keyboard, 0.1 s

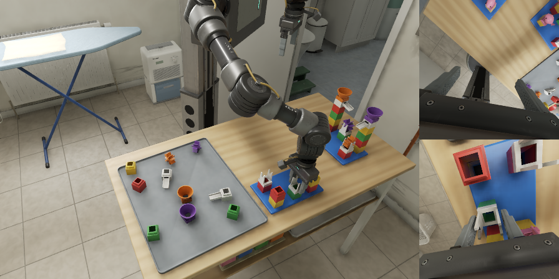R 328 879 706, 0 100 0, -44 0 90, 47. L 315 542 1139, 0 100 0, -53 0 -85, 110. Base. Camera 953, 0 68 74, 100 -1 0

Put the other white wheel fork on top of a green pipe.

R> z5
